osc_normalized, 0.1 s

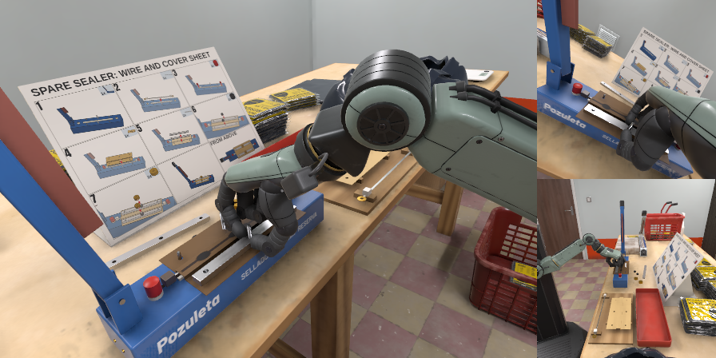R 90 551 60, -6 19 -98, 46 88 14, 2, tips 23 42 128, 25 73 130, 8 53 76, -13 50 68. Base. Camera -239 406 352, 83 28 -48, 27 -96 -9

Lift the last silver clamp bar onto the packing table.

[0.000, 0.000, 0.004, 0.000, 0.000, 0.000, 1.00, 0.000, 0.000, 0.000, 0.000, 0.000, 0.000, 0.000, 0.000, 0.000, 0.000, 0.006, -0.002, 0.000, 0.000, 0.000]
